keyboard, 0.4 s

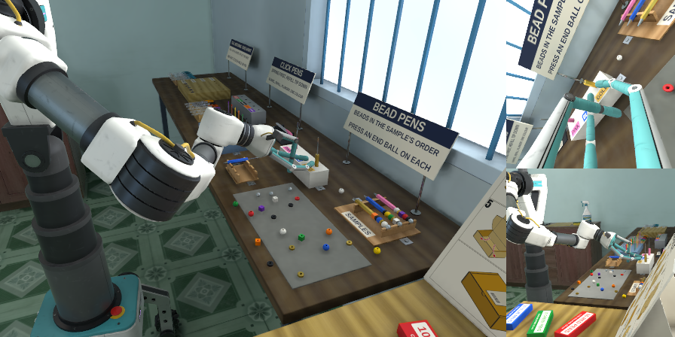R 156 430 893, 83 45 33, -42 89 -17, 46, tips 0 53 154, 15 9 199, -15 9 199. Base. Camera 506, 0 46 89, 100 0 0

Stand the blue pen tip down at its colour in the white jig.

> a31 r1 w8 k2 q4 j14
